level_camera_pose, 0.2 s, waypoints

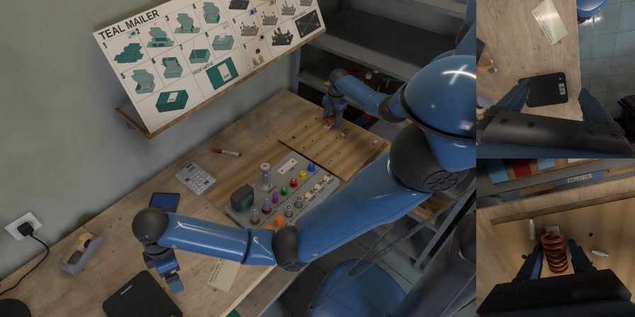R 354 1015 1160, 0 100 0, 69 0 -72, 51. L -231 834 388, 0 100 0, 40 0 -92, 94. Base. Camera 1880, -5 73 68, 100 7 0
R588754540500600500569500428051 L442709347500600500540500408094 B500500500

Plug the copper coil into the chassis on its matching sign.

R588755540500600500569500428044
